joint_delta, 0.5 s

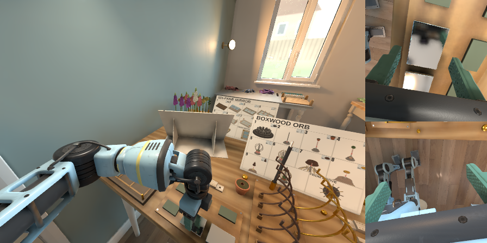R joints 37 129 31 123 142 -95 44, 307 -304 375, 0 0 -100, 0 -100 0, 110. L joints 113 24 -89 105 -97 90 156, 464 61 57, -1 0 -100, 97 -26 -1, 70. Torso joints 350. Base. Head 17 26. Camera 221 27 515, 86 26 -44, 29 -96 0

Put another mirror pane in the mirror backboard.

L471499482490467477499500 E500500
